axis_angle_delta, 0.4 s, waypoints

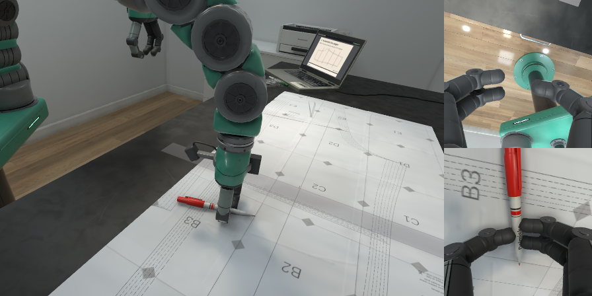R 694 -402 0, 1 -1 -100, 37 93 0, 3, tips 0 -11 128, 12 9 129, -12 9 130. L 533 -2 188, 0 0 -100, -44 -90 0, 29, tips 0 24 129, 12 -23 130, -12 -23 130. Camera 585 -760 356, 20 84 -50, 98 -18 9

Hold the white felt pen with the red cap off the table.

right position: 0.0 1.1 2.9; rotation: 0.96 -0.29 0.00 3.0; gripper: 0.0; thumb: 0.0 2.0 -1.6; index: 0.0 -1.7 -1.1; middle: 0.0 -1.8 -1.1
left position: 2.2 -2.4 -0.4; rotation: -0.92 0.39 0.08 6.7; gripper: 2.9; thumb: 0.0 0.0 0.0; index: 0.0 -0.1 0.0; middle: 0.0 -0.1 0.0
